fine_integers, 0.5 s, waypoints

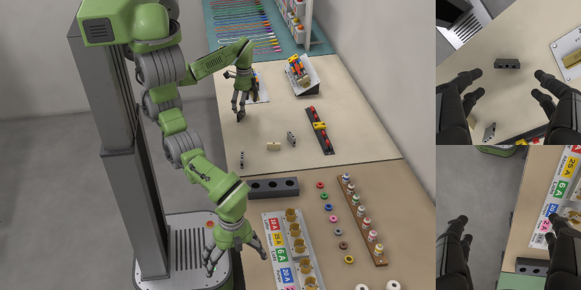R 219 -561 142, 0 0 -100, 98 22 0, 126, tips 18 -74 147, 18 74 147, -18 74 147, -18 -74 147. L 349 201 79, 1 0 -100, 57 82 0, 84, tips 18 50 146, 18 -50 147, -18 -50 147, -18 50 146. Base. Camera 190 -1174 1057, 2 76 -65, 99 -8 -7
21883,-56118,14234,-19663,-24490,-64,12610,1842,-7385,14667,1842,7367,14672,-1842,7367,14672,-1842,-7368,14672,34852,20118,7910,9424,29901,49,8386,1842,4970,14650,1842,-5016,14666,-1842,-4969,14683,-1842,4956,14648,0,0,0

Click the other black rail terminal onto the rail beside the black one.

22012,-56122,14193,-19655,-24485,-56,12610,1842,-7381,14668,1842,7362,14674,-1842,7362,14675,-1842,-7362,14675,34483,20243,7480,9363,29981,-25,7942,1842,4670,14650,1842,-4714,14666,-1842,-4769,14683,-1842,4657,14648,1,0,0
